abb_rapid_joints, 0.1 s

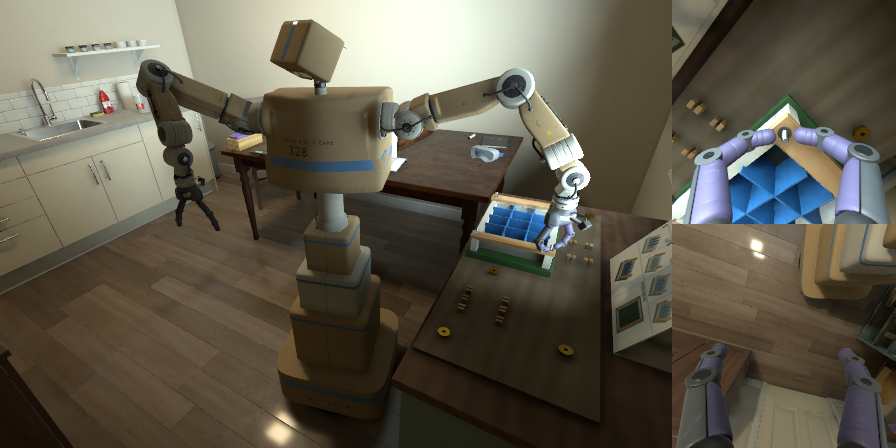R joints -38 136 19 129 -46 9 67, 295 -367 148, 0 0 -100, 0 100 0, 126, tips 0 -74 146, 0 74 147. L joints -10 114 -56 80 -24 32 -145, 139 718 94, 0 0 -100, 57 -82 -1, 18, tips 0 19 130, 0 -16 130. Torso joints 521. Base. Camera 1144 406 713, -82 -28 -49, -29 96 -6
T_ROB_R: MoveAbsJ [-38.5,136.0,18.8,129.4,-46.1,9.1,66.8], vmax, fine, tool0;
T_ROB_R: g_MoveTo 126.1;
T_ROB_R: Set_thumb [0.0,-74.4,146.1];
T_ROB_R: Set_index [0.0,73.6,146.7];
T_ROB_L: MoveAbsJ [-9.7,114.1,-56.5,80.1,-24.1,32.4,-145.1], vmax, fine, tool0;
T_ROB_L: g_MoveTo 18.1;
T_ROB_L: Set_thumb [0.0,18.7,130.4];
T_ROB_L: Set_index [0.0,-16.0,130.4];
Set_torso [521.4];
Set_base [0.0,0.0,0.0];

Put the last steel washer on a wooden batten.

T_ROB_L: g_MoveTo 35.3;
T_ROB_L: Set_thumb [0.0,26.7,131.2];
T_ROB_L: Set_index [0.0,-25.2,130.4];
Set_base [0.3,-0.1,0.0];
